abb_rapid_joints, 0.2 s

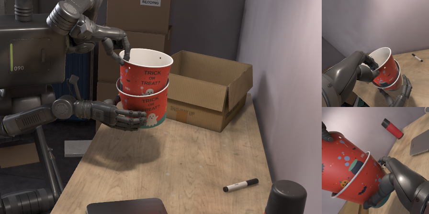R joints 50 1 -50 89 -152 25 -76, 543 211 1016, -1 100 7, 100 2 -8, 96, tips 15 -27 114, 21 120 115, 4 121 116, -13 121 112, -29 118 91. L joints 141 -10 -143 55 -75 116 -63, 552 159 1172, 5 43 -90, 0 -90 -43, 0, tips 15 -41 123, 22 -51 125, 6 -50 125, -10 -43 56, -22 -41 51. Torso joints 231. Camera 1668 -411 1556, -78 50 -39, 51 86 9
T_ROB_R: MoveAbsJ [50.3,1.2,-50.0,88.9,-152.3,24.8,-75.6], vmax, fine, tool0;
T_ROB_R: g_MoveTo 96.0;
T_ROB_R: Set_thumb [14.9,-27.3,114.4];
T_ROB_R: Set_index [21.1,120.3,115.2];
T_ROB_R: Set_middle [4.1,121.2,116.3];
T_ROB_R: Set_ring [-12.6,121.5,112.3];
T_ROB_R: Set_little [-28.8,117.8,91.2];
T_ROB_L: MoveAbsJ [140.6,-9.8,-142.6,55.1,-74.8,115.6,-62.8], vmax, fine, tool0;
T_ROB_L: g_MoveTo 0.0;
T_ROB_L: Set_thumb [14.7,-41.2,123.3];
T_ROB_L: Set_index [22.1,-51.1,124.7];
T_ROB_L: Set_middle [6.2,-49.9,124.8];
T_ROB_L: Set_ring [-10.3,-43.0,56.1];
T_ROB_L: Set_little [-21.9,-41.4,51.1];
Set_torso [230.9];

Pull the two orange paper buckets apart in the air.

T_ROB_R: Set_thumb [15.3,-26.6,113.9];
T_ROB_R: Set_index [21.0,119.7,114.5];
T_ROB_R: Set_middle [4.1,121.3,116.3];
T_ROB_R: Set_ring [-12.7,121.2,111.8];
T_ROB_R: Set_little [-28.9,117.8,91.2];
T_ROB_L: MoveAbsJ [140.7,-9.5,-142.4,55.4,-74.6,115.4,-62.5], vmax, fine, tool0;
T_ROB_L: Set_thumb [17.2,-68.5,110.3];
T_ROB_L: Set_index [19.0,-33.3,115.7];
T_ROB_L: Set_middle [4.2,-32.9,112.8];
T_ROB_L: Set_ring [-10.6,-42.5,55.6];
T_ROB_L: Set_little [-21.5,-41.3,51.0];
